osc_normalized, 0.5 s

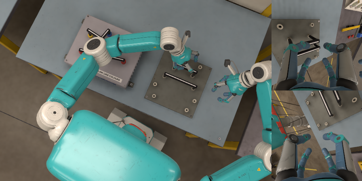R 457 -218 239, -39 29 -87, 26 -88 -41, 45, tips 0 -29 123, 29 0 123, 0 29 123, -28 0 123. L 518 -57 166, 5 -53 -84, 77 -52 37, 49, tips 0 31 123, 31 0 123, 0 -31 123, -31 0 123. Base. Camera 129 -12 1364, 14 8 -99, 50 -86 1

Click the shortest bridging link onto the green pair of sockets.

[0.000, 0.000, 0.000, 0.000, 0.000, 0.000, 0.29, 0.000, 0.000, 0.000, 0.000, 0.000, 0.000, 0.000, 0.000, 0.000, 0.000, 0.000, 0.000, 0.003, -0.035, -0.042, 0.000, 0.004, 0.005, 0.22, 0.000, 0.000, 0.000, 0.000, 0.000, 0.000, 0.000, 0.000, 0.000, 0.000, 0.000, 0.000, 0.000, 0.000, 0.000]
